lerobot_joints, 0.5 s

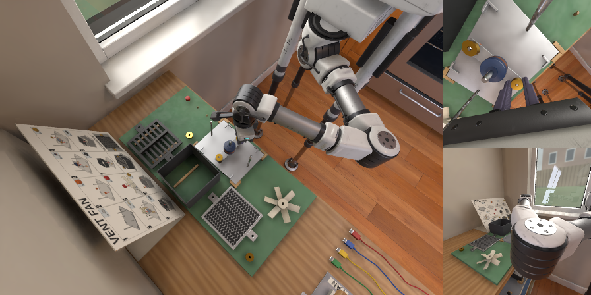R joints -66 90 79 133 83 98 146, 586 -4 871, 1 0 -100, -56 -83 0, 24. Torso joints 551. Base. Camera 896 201 1625, -29 -27 -92, -71 70 2
{"j1.pos": -65.7, "j2.pos": 90.1, "j3.pos": 78.7, "j4.pos": 133.2, "j5.pos": 82.5, "j6.pos": 97.8, "j7.pos": 146.2, "grip.pos": 22, "t1.pos": 551.0, "forward.pos": 0.0, "left.pos": 0.0, "turn_left.pos": 0.0}

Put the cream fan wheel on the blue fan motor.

{"j1.pos": -65.7, "j2.pos": 90.0, "j3.pos": 78.7, "j4.pos": 133.2, "j5.pos": 82.5, "j6.pos": 97.8, "j7.pos": 146.7, "grip.pos": 35, "t1.pos": 551.0, "forward.pos": 0.0, "left.pos": 0.0, "turn_left.pos": 0.0}
